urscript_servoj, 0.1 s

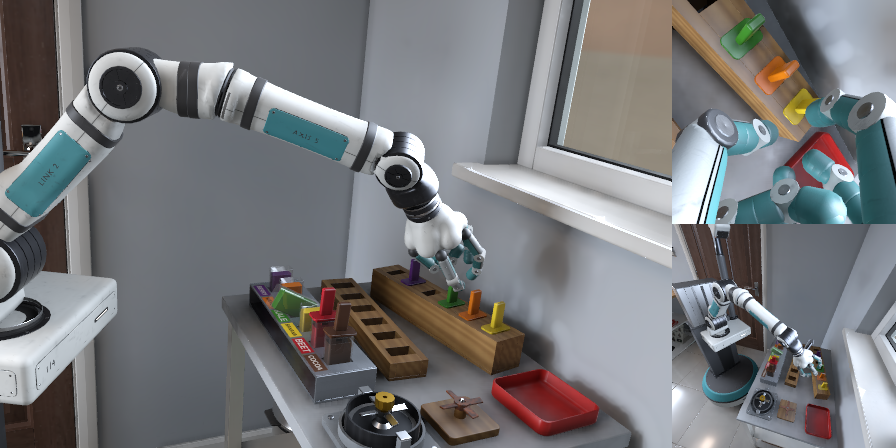R joints -5 31 76 26 43 47, 793 140 174, 49 34 -80, 56 -83 -1, 28, tips 0 -21 146, 37 -12 147, 14 18 146, -13 18 147, 20 7 93. Torso joints 509. Base. Camera 627 -880 559, -5 95 -30, 99 7 8
servoj([-0.0876, 0.5338, 1.3350, 0.4481, 0.7538, 0.8157])
rq_move(210)
set_thumb([0.000, -0.021, 0.146])
set_index([0.037, -0.012, 0.147])
set_middle([0.014, 0.018, 0.146])
set_ring([-0.013, 0.018, 0.147])
set_little([0.020, 0.007, 0.093])
set_torso([0.509])
set_base([0.000, 0.000, 0.0000])

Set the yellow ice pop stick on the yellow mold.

servoj([-0.0982, 0.6998, 1.0951, 0.4333, 0.8132, 0.8311])
set_index([0.038, -0.012, 0.147])
set_little([0.020, 0.006, 0.094])
